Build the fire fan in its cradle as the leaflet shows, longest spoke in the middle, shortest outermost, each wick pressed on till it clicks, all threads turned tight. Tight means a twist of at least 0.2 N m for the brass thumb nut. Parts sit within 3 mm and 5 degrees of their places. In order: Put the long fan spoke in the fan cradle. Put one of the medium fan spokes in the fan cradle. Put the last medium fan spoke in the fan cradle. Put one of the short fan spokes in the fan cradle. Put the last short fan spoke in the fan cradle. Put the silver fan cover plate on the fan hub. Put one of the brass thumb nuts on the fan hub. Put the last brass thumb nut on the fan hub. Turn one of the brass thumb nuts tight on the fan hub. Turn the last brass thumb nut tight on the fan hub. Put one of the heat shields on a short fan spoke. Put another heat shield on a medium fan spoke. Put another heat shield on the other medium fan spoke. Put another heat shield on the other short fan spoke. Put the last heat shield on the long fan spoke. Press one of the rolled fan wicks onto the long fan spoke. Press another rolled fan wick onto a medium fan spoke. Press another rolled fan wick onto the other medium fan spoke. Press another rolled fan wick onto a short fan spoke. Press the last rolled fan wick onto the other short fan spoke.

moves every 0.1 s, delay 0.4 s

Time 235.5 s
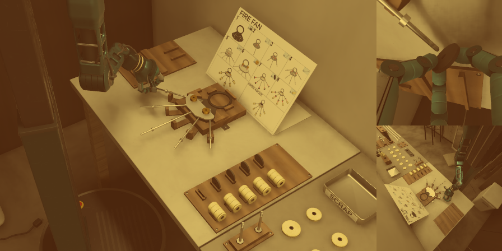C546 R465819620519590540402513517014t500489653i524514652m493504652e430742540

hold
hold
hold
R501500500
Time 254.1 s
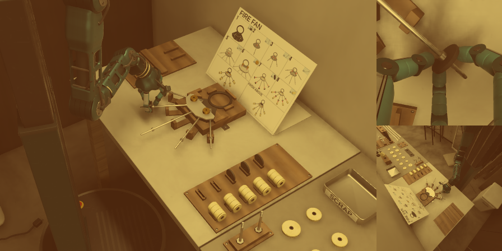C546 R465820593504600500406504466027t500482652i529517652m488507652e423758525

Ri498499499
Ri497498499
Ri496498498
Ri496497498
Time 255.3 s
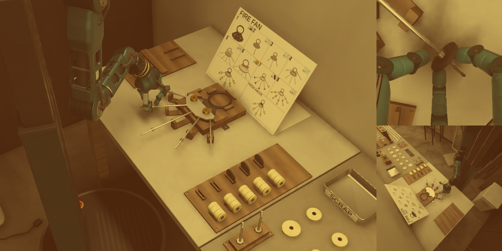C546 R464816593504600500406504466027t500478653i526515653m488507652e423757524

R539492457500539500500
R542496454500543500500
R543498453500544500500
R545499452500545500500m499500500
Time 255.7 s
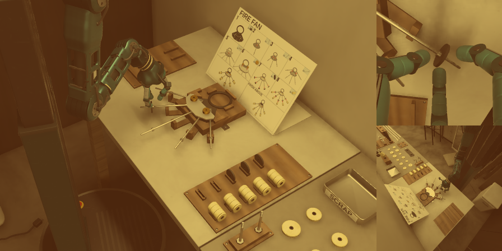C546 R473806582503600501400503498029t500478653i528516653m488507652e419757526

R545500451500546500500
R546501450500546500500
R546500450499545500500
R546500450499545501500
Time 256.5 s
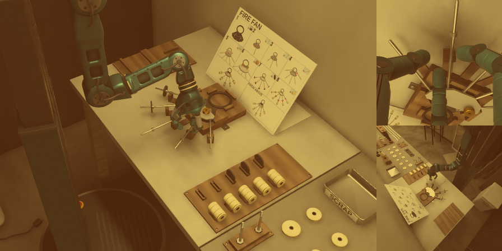C546 R506805545501600501460499592029t500478653i528516653m488507652e438760546

R538502458500538501500
R535503461499535500500
R527507469499528500500
R517512481499518500500
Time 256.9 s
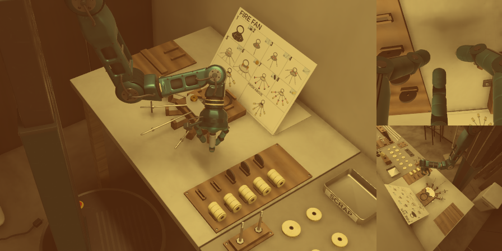C546 R523806526501600501521499598029t500478653i528516653m488507652e464753543

R507513491500509500500
R502507498
hold
hold
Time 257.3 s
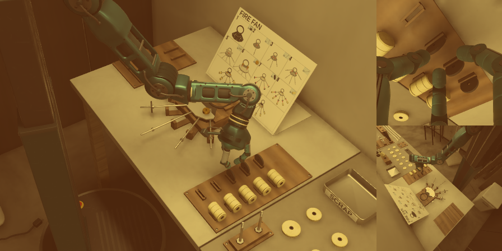C546 R536808511500600501562500578029t500478653i528516653m488507652e483741535

hold
R500509501
R500518501500499500500
R500521501
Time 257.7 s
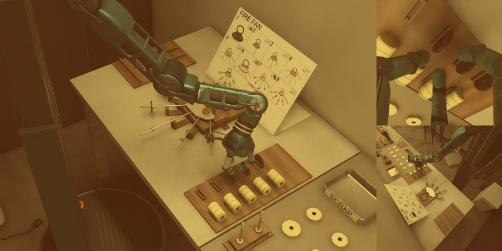C546 R537811510500600501566499575029t500478653i528516653m488507652e485740535

R501518501
R500516500
R498514499
R498509498
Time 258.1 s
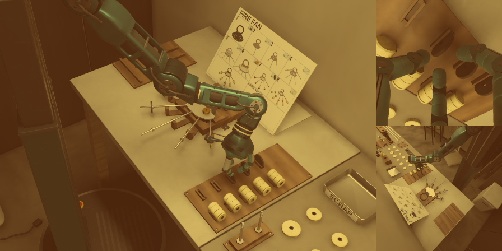C546 R537815510500600501565499576029t500478653i528516653m488507652e487738534

hold
hold
hold
Rt500505501i495497500m504498500
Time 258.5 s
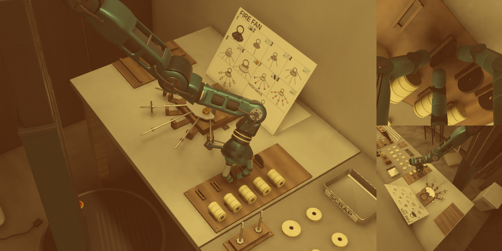C546 R537822510500600501565499576029t500478653i528516653m488507652e489736534

hold
Rm504498499
Rt500507500m505497499
Rt500507499
hold
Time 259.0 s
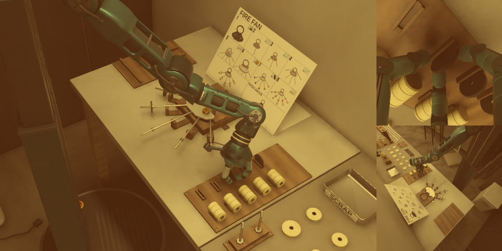C546 R537822510500600501565499576023t500481654i525515653m490506653e489736534

Rt500506498m503498499
Rt500508496m504498497
Rt500510496m505497497
Rt500512495
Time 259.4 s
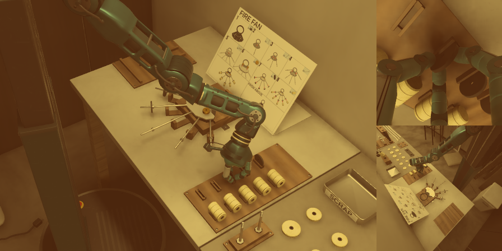C546 R537822510500600500565499576016t500487654i524514653m493504652e489736534

Rt500512494i500500499m506496496
Rt500512494m507496496
hold
R500495501e500494501
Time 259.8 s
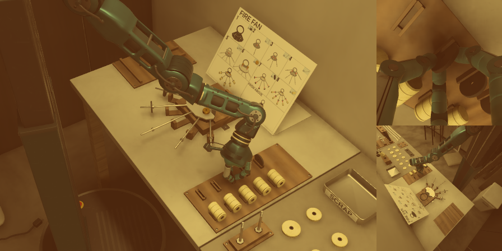C546 R537822510500600500565499576015t500489653i524514653m493504652e489736534

R500487501e500486501
R500480500e500480500
R500479500e500478500
R500484500e500483500
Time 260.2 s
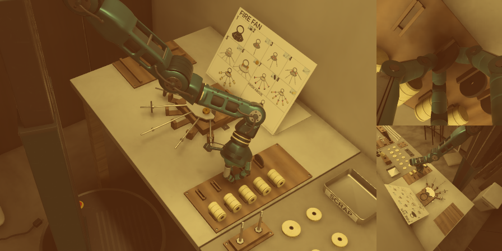C546 R537822510500600501565499576015t500489653i524514652m493504652e489735534

R500492500e500491500
hold
hold
R500500500499501500500
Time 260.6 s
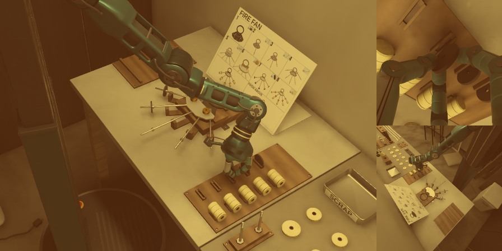C546 R537814510501600500565499576015t500489653i524514652m493504652e489727534

R498497500499506498500
R495494500498513496500
R491495501497523493500
R488498501497531491500
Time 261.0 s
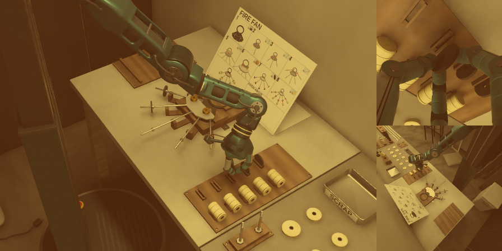C546 R537813510500600500565499576015t500489653i524514652m493504652e489727534

R486501501498536489500
R487502501499536488500
R487502501500536487500
R487502501501536486500
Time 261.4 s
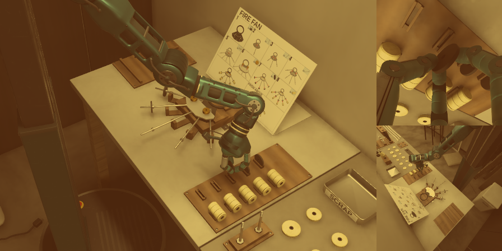C546 R535812510507600496581496559015t500489653i524514652m493504652e482733535

R486502500503536485500
R487502501504535484500
R487502501505534484500
R484503503507534485500
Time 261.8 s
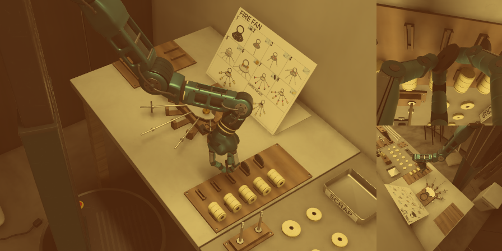C546 R530812510521597487597481511015t500489653i524514652m493504652e470741535

R476501511511534492500
R467499519516534499500
R462497524517534503500
R460498525517535504500
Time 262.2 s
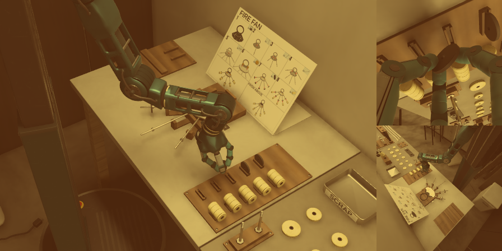C546 R524813511534591478581459457015t500489653i524514652m493504652e455747536

R460499525515535506500
R461500525514536507500
R461501525512536507500
R461502524511536508500
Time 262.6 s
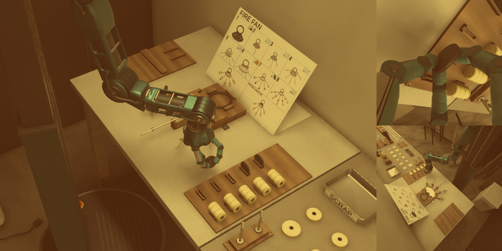C546 R511813519526595483554472421015t500489653i524514652m493504652e442750540

R463505523509534508500
R468509520507529508500
R480516512504518505500
R493520504502507502500
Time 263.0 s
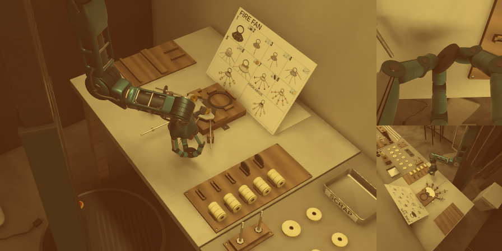C546 R492813531508599494503494400015t500489653i524514652m493504652e428751545

R499515500
hold
hold
hold
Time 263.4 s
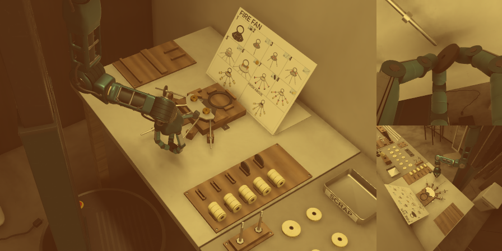C546 R483819537500600500475500403015t500489653i524514652m493504652e421750549

R501500502502499498500
R504499504503498498500
R505499505503499498500
R504500504
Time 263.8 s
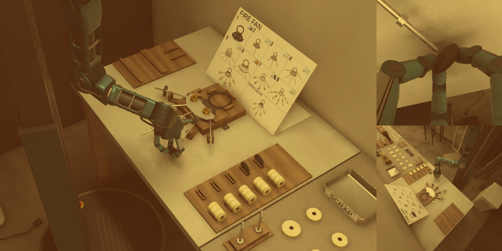C546 R483820536500600500475500403015t500489653i524514652m493504652e421751549

R502500504
R502500505
hold
hold
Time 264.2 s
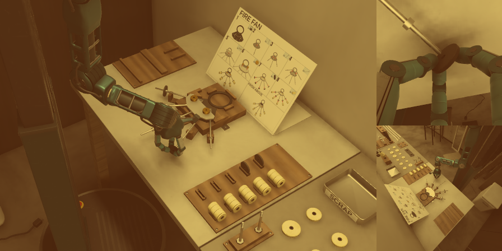C546 R485820538502600503476504403015t500489653i524514652m493504652e422751549

hold
R501500501
R501499503
R502499505
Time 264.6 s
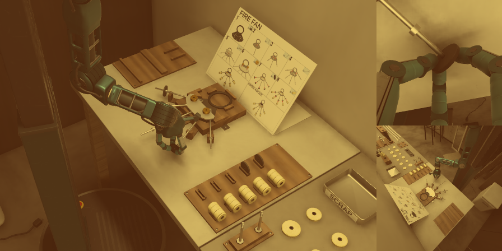C546 R485820539502600504476504403015t500489653i524514652m493504652e421751549

R503500506
R503500506
R503500505
R503500505
R503500505
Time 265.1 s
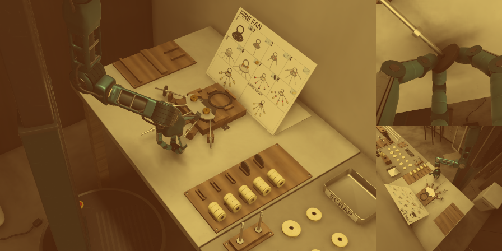C546 R486820541502600503476504403015t500489653i524514652m493504652e421751549

R503500505
R503500505
R503499505
R503499506
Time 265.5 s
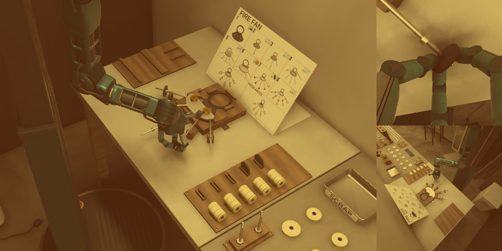C546 R487820543502600504476504403015t500489653i524514652m493504652e421751548

R503500505
R503500505
R503500505
R503500505
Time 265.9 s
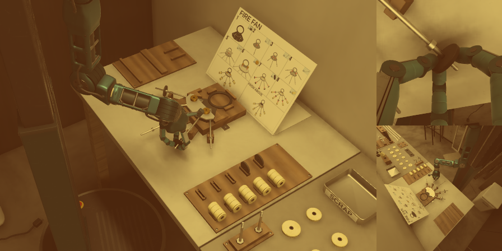C546 R488820545502600503476504403015t500489653i524514652m493504652e421751548

R502500505
R503500505
R502500504
hold
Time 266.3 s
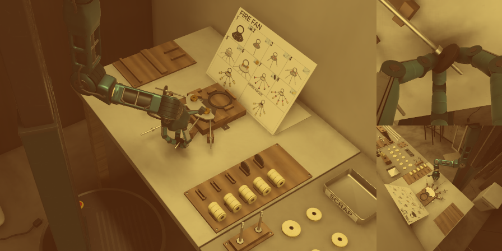C546 R490820547502600503476504403015t500489653i524514652m493504652e422751547

Rt500501499m505497497
Ri499499501
Rt500502498
Rt500504497i498499501
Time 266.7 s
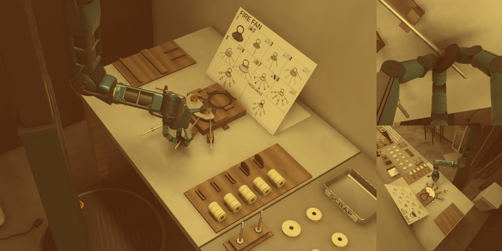C546 R490820549502600503476504403015t500489653i524514652m493504652e422751547

R501500502t500506497
Rt500507497i498499499
hold
hold
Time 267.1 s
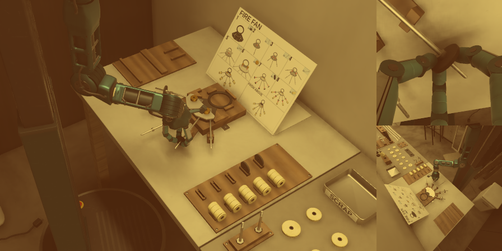C546 R490820549502600503476504403015t500488653i524514653m493504652e422751547

hold
hold
hold
Rt500495500i504502500m496502500
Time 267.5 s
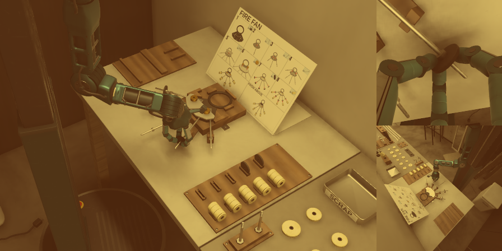C546 R490820549502600503476504403015t500489652i524514653m493504652e422751547

Rt500496499i505503500
Rt500496499
Rt500495499i505503500m496502500
Rt500494501m496502500
Rm496502500
Ri498499500m498501499
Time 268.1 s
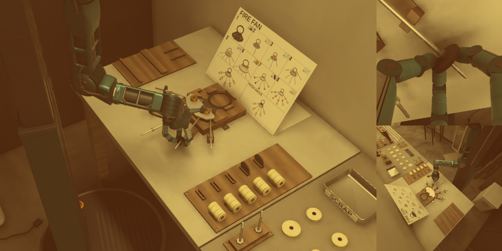C546 R490820549502600503476504403023t500485652i527516653m489506652e422751547

Ri495497500m501499499
Rm502499500
Ri495497500m503498500
Ri495497500m504498500
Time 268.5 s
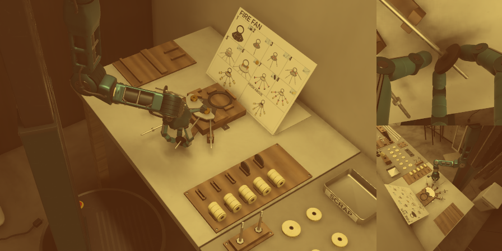C546 R491820549503600504476504403032t500479652i530517653m485509652e422751547

Rm504498500
Ri497498499m504498500
Ri498499498m504498499
Ri501501499m504498498
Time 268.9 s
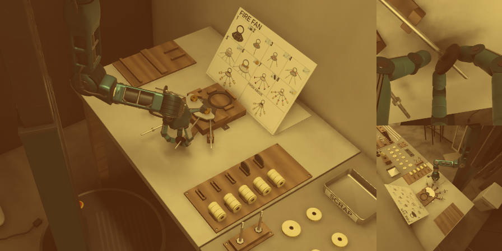C546 R491820549503600504476504403028t500479653i526515653m486508652e422751547

Ri503502499
hold
hold
hold
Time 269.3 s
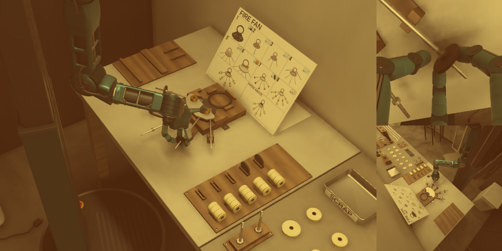C546 R490820549502600503476504403026t500479653i525515653m488507653e422751547

hold
hold
R500499499
R499496498
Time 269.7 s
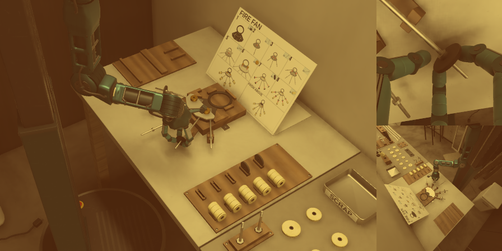C546 R490820549502600504476504403027t500479653i528516652m490506652e422751547

R499487498i498499501m497502501
R501478498m497502501
R512475493500503501500i499500500
R513483492500504501500i501500500
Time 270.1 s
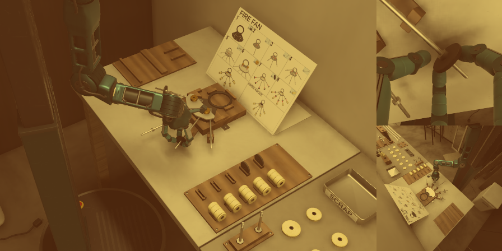C546 R490819549503600504476504403026t500479653i528516652m490506651e422751547

hold
R501500500t500499500
Ri501501500
hold
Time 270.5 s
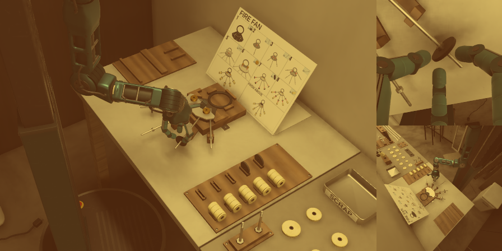C546 R493811547502600504474504404027t500479653i527515653m488507652e424751546

hold
R508499496500502500500
R520497490500505500500
R532494484499508501500
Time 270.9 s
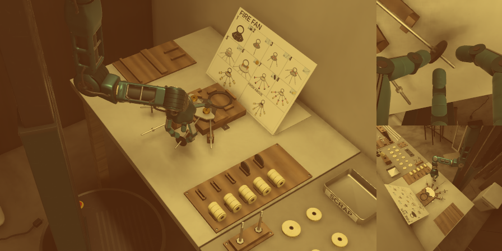C546 R494811546502600504473504404029t500478653i528516653m488507652e424751546

R539493481499509501500
R546495478499511501500
R551498475499513501500
R554499474499514500500
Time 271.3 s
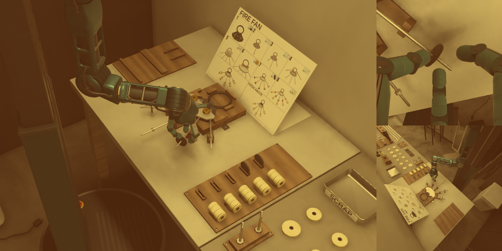C546 R499810544502600503469504405029t500478653i528516653m487507652e431751544

R555499474499514500500
R553500475499513500500
R551500476499512500500
R539503481499510500500
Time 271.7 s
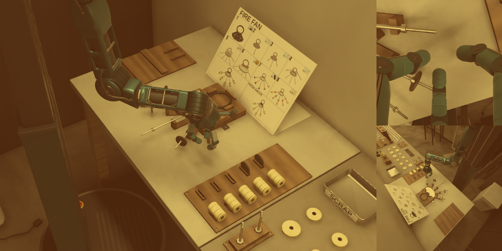C546 R521808533500600502451502413029t500478653i528516653m487507652e449749538

R525507488499506499500
R511508494499503499500
R504503498
hold
